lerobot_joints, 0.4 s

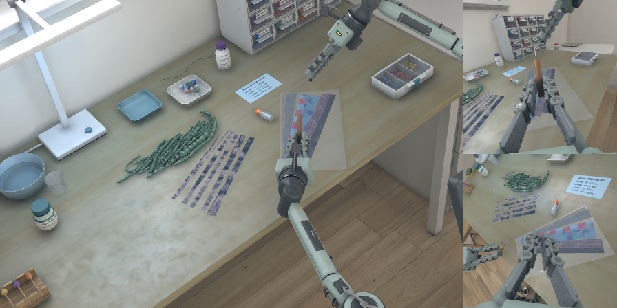R joints -1 108 15 62 128 -78 14, 538 -637 182, 63 22 -75, -38 -75 -54, 7. L joints 93 -16 -91 49 -17 29 -66, 568 -439 118, -2 -99 -15, -99 1 10, 13. Torso joints 124. Camera 418 860 1390, 18 -69 -70, -98 -13 -13
{"right_j1.pos": -1.2, "right_j2.pos": 108.0, "right_j3.pos": 14.8, "right_j4.pos": 62.3, "right_j5.pos": 127.8, "right_j6.pos": -78.0, "right_j7.pos": 13.6, "right_grip.pos": 6, "left_j1.pos": 92.9, "left_j2.pos": -15.8, "left_j3.pos": -90.6, "left_j4.pos": 48.5, "left_j5.pos": -17.1, "left_j6.pos": 28.5, "left_j7.pos": -66.0, "left_grip.pos": 11, "t1.pos": 124.0}

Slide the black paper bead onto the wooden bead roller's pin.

{"right_j1.pos": -3.9, "right_j2.pos": 107.6, "right_j3.pos": 19.7, "right_j4.pos": 61.9, "right_j5.pos": 138.6, "right_j6.pos": -80.6, "right_j7.pos": 20.0, "right_grip.pos": 0, "left_j1.pos": 90.3, "left_j2.pos": -16.3, "left_j3.pos": -87.0, "left_j4.pos": 47.5, "left_j5.pos": -19.4, "left_j6.pos": 30.1, "left_j7.pos": -74.7, "left_grip.pos": 0, "t1.pos": 123.9}
